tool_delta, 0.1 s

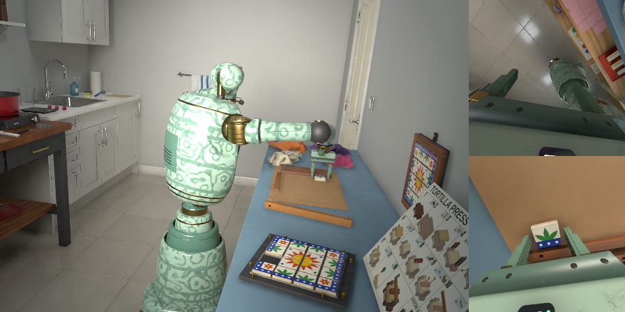R 453 540 1722, 0 100 0, -99 0 14, 66. L -5 403 2128, 0 100 0, 44 0 -90, 110. Base. Camera 569, 2 26 96, 100 -7 0

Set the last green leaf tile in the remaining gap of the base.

R501500500500500500477 L500500500 B500500500
